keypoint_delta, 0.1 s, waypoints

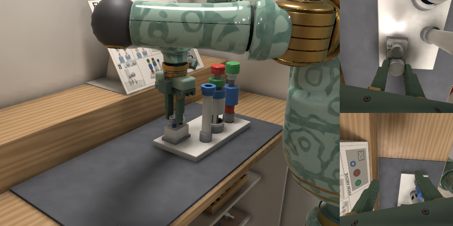R 183 184 1250, 0 100 0, 93 -1 -36, 68. L 15 383 914, 0 100 0, 66 0 -75, 28. Base. Camera 483, 0 38 93, 100 -1 0

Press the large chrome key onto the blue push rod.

R500500499 L500508500482500522519500479 B500500500
